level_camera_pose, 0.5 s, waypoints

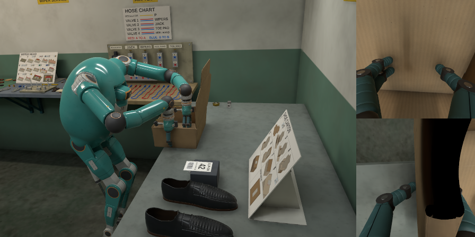R -80 711 1422, 1 100 3, 21 -3 98, 4, tips 0 -6 144, 12 16 145, -12 15 146. L 21 714 1628, 3 100 -2, 22 1 98, 83, tips 0 49 146, 12 -52 147, -12 -51 147. Base. Camera 735, -2 37 93, 100 6 0
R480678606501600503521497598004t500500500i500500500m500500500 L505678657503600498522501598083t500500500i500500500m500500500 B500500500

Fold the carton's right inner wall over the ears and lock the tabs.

R480683606498600492521508597000t500509496i500494498m500493498 L520678660519598494522502598062t500490499i500517499m500516499
